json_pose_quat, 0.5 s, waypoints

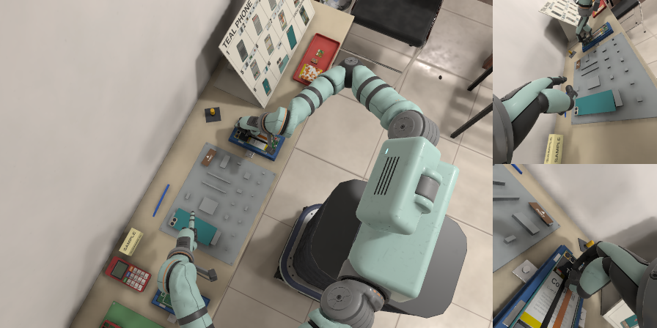R 515 -142 13, 8 1 -100, 100 -1 8, 0, tips 14 32 89, 15 48 91, 5 36 62. L 499 249 115, 0 0 -100, -49 87 0, 0, tips 26 -68 76, 22 -117 86, 5 -34 53. Base. Camera 307 298 1257, 13 -26 -96, -91 -42 0
{"right": {"position": [0.515, -0.142, 0.013], "rotation": [0.026, 0.710, 0.703, 0.034], "gripper": 0.000, "thumb": [0.014, 0.032, 0.089], "index": [0.015, 0.048, 0.091], "middle": [0.005, 0.036, 0.062]}, "left": {"position": [0.499, 0.249, 0.115], "rotation": [0.001, -0.255, 0.967, 0.000], "gripper": 0.000, "thumb": [0.026, -0.068, 0.076], "index": [0.022, -0.117, 0.086], "middle": [0.005, -0.034, 0.053]}, "base": [0.000, 0.000, 0.000]}

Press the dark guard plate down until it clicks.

{"right": {"position": [0.517, -0.143, 0.024], "rotation": [0.025, 0.710, 0.703, 0.030], "gripper": 0.001, "thumb": [0.014, 0.028, 0.094], "index": [0.015, 0.048, 0.093]}, "left": {"position": [0.501, 0.249, 0.115], "thumb": [0.026, -0.069, 0.076], "index": [0.022, -0.119, 0.082], "middle": [0.005, -0.033, 0.054]}}
